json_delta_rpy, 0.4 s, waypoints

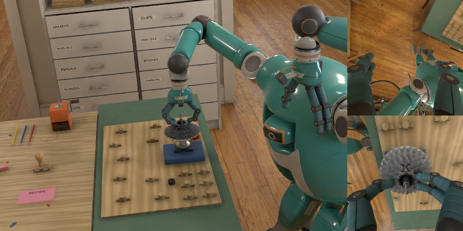R 338 -327 152, 1 2 -100, 94 -35 1, 40, tips 0 -28 129, 12 29 131, -12 29 131. L 302 320 470, 0 0 -100, 0 -100 0, 126, tips 0 75 145, 12 -74 147, -12 -74 147. Base. Camera 1024 1225 1092, -34 -81 -47, -90 42 -7

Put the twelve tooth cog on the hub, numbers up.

{"right": {"position": {"x": 0.3, "y": 0.8, "z": -0.9}, "rotation": {"roll": 0.0, "pitch": -0.1, "yaw": 0.0}, "grip": 0.31, "thumb": {"thumb_x": 0.0, "thumb_y": -0.1, "thumb_z": 0.0}, "index": {"index_x": 0.0, "index_y": -0.1, "index_z": 0.0}, "middle": {"middle_x": 0.0, "middle_y": -0.1, "middle_z": -0.2}}, "left": {"position": {"x": 0.5, "y": -0.3, "z": -0.1}, "rotation": {"roll": -0.1, "pitch": 0.1, "yaw": 0.0}}, "base": {"forward": 0.0, "left": 0.1, "turn_left": 0.0}}
